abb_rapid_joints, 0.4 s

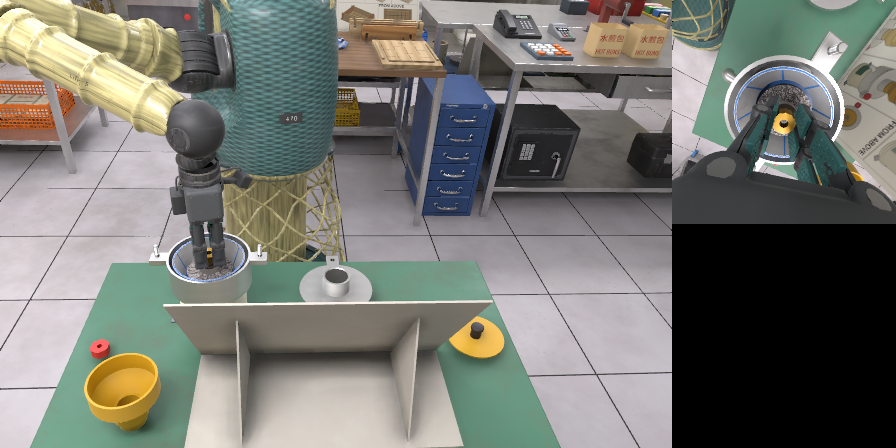R joints 133 51 46 113 -69 -74 -39, 669 -280 159, -1 0 -100, 100 -3 -1, 24. Torso joints 528. Camera 1412 -339 728, -76 30 -57, 34 94 5
MoveAbsJ [132.9,50.8,46.4,113.4,-68.8,-73.9,-39.2], vmax, fine, tool0;
g_MoveTo 23.7;
Set_torso [528.2];

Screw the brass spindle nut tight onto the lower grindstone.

MoveAbsJ [136.8,48.1,40.7,113.6,-66.4,-70.1,8.1], vmax, fine, tool0;
g_MoveTo 0.0;
